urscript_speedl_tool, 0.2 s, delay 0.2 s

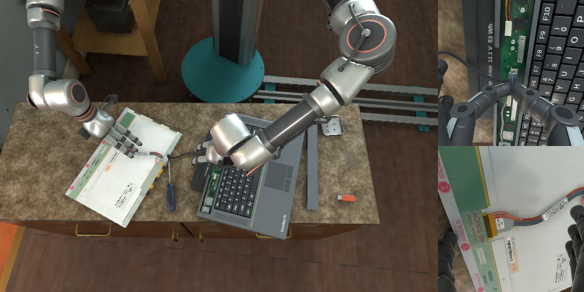R -328 883 369, 26 95 -15, 84 -30 -46, 126, tips 0 -74 145, 23 74 147, 0 74 146, -23 74 146. L -4 867 289, -12 99 3, 96 12 -26, 0, tips 0 7 144, 23 -78 145, 0 -6 146, -23 -77 145. Base. Camera 1568, -1 93 37, 100 1 0

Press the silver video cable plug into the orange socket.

speedl(in_tool([0.000, 0.000, 0.000, 0.00, 0.00, 0.00]), a=5) # right
rq_move(0) # right
set_thumb([0.000, 0.000, 0.000]) # right
set_index([0.000, 0.000, 0.000]) # right
set_middle([0.000, 0.000, 0.000]) # right
set_ring([0.000, 0.000, 0.000]) # right
speedl(in_tool([-0.007, 0.005, 0.020, -0.01, -0.02, -0.02]), a=5) # left
rq_move(255) # left
set_thumb([0.000, 0.000, 0.000]) # left
set_index([0.000, 0.000, 0.000]) # left
set_middle([0.000, 0.000, 0.000]) # left
set_ring([0.000, 0.000, 0.000]) # left
set_base([0.000, 0.000, 0.00])
